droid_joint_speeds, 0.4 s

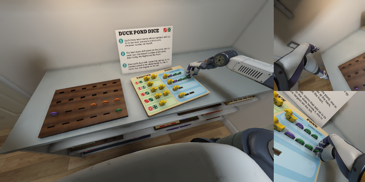R joints 88 90 -96 98 88 -45 1, 510 -512 842, 0 0 -100, 99 13 0, 1, tips 15 37 124, 24 54 125, 5 53 125, -10 43 56, -22 42 51. L joints 119 49 -75 67 82 -96 17, 607 381 1218, 0 0 -100, -100 0 0, 96, tips 15 12 123, 21 -106 124, 4 -106 125, -13 -107 122, -28 -104 102. Torso joints 580. Base. Head -15 51. Camera 123 -19 1286, 61 -16 -78, -25 -97 0

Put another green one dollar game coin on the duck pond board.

[0.01, 0.00, 0.01, 0.01, 0.00, -0.02, 0.00, 0.95, -0.002, -0.041, 0.012, 0.003, 0.022, 0.005, 0.000, 0.028, 0.010, 0.000, 0.000, 0.000, 0.000, 0.000, 0.000, 0.00, 0.00, 0.00, 0.00, 0.00, 0.00, 0.00, 0.00, 0.000, 0.000, 0.000, 0.000, 0.000, 0.000, 0.000, 0.000, 0.000, 0.000, 0.000, 0.000, 0.000, 0.000, 0.000, 0.000, 0.000, 0.000, 0.000, 0.00, 0.00]
